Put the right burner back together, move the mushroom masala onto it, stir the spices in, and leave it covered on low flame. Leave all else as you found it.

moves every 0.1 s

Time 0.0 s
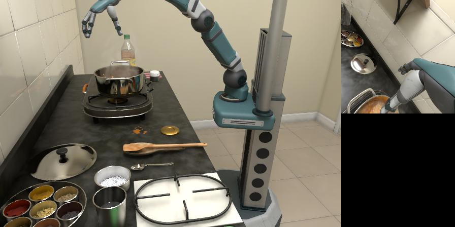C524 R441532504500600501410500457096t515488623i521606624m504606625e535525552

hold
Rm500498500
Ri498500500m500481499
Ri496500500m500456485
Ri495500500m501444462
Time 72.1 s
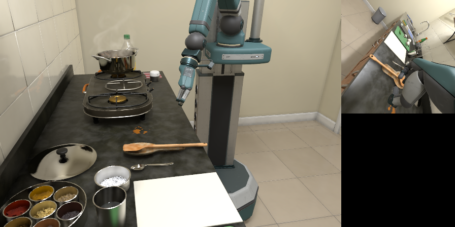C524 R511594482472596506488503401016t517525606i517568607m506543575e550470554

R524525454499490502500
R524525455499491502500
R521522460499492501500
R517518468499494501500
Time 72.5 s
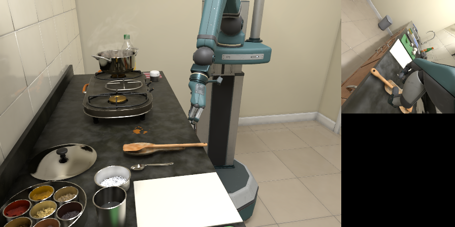C524 R520604464469595502501503400016t517525606i517568607m506543575e552481541

R511511478499496501500
R506505490
R502501497
hold
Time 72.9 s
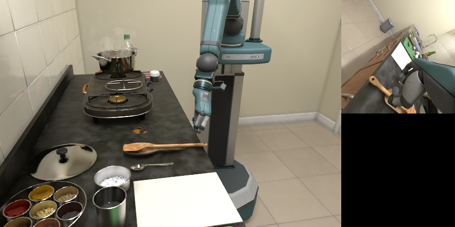C524 R522607459468595500505502400016t517525606i517568607m506543575e553485538

hold
R500511501
R499522502
R498529502
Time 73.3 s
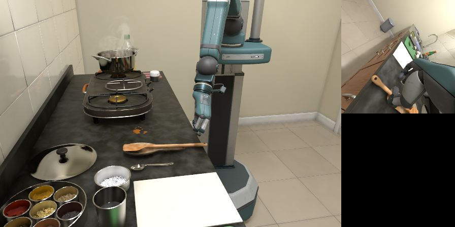C524 R522611459468595500505502400016t517525606i517568607m506543575e552488536

R498528501500500501500
R497524501
R497520501
R496517501
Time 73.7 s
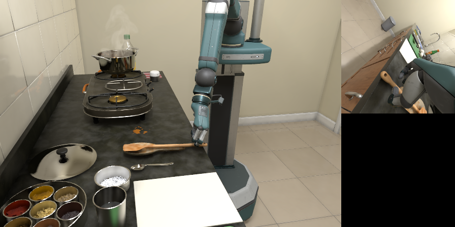C524 R521621460468595500505502400016t517525606i517568607m506543575e550495533

R496514500
R497508500
hold
hold
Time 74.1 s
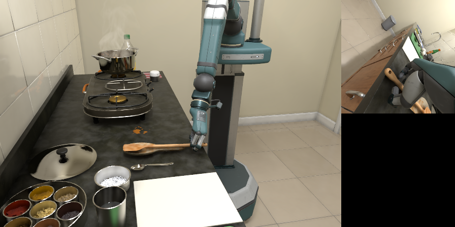C524 R520625460467595501505502400016t517525606i517568607m506543575e549498531

hold
hold
Rt500505500i500495500
hold
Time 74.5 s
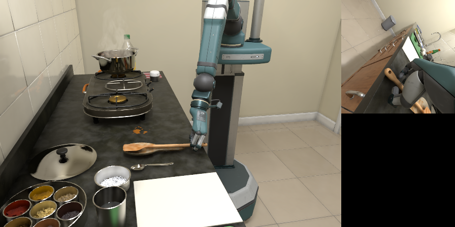C524 R520625460467594501505502400015t517526606i517567608m506543575e549498531

hold
Ri500495500
Rt500502500i500495500
hold
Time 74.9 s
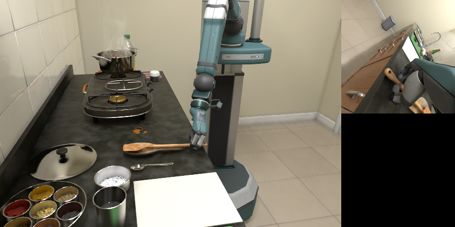C524 R520625460467594501505502400007t517530606i518562608m506543574e549498531

Rt500503500i500495500
Rt500503500i500495500
Rt500503500i500495500
Rt500501500i500499499
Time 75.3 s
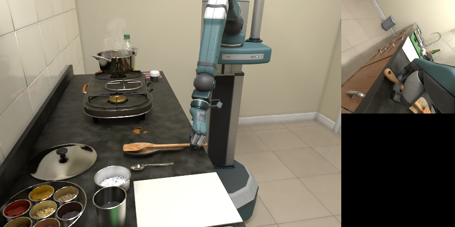C524 R520625460467594501505502400002t517533606i518558608m506543574e549498531

Rt501504498i501495497m500500499
Rt501509495i502490494m500500497
Rt502513493i503487492
Rm500500497
